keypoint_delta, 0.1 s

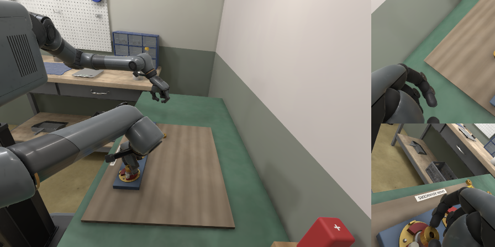R -142 453 448, -1 100 1, -52 -1 86, 7, tips 17 32 104, 26 66 110, 6 44 75, -13 41 67. L -97 403 895, 0 100 0, -97 0 25, 5, tips 17 -31 107, 25 -62 109, 6 -43 74, -13 -40 67. Base. Camera 512, 5 51 86, 100 -10 0

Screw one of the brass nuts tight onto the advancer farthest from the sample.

R498509498490500494511500510t500498503i500496498m500500500r500500500 L501501501496499500504499498t500500500i500500500m500500500r500500500 B500500500
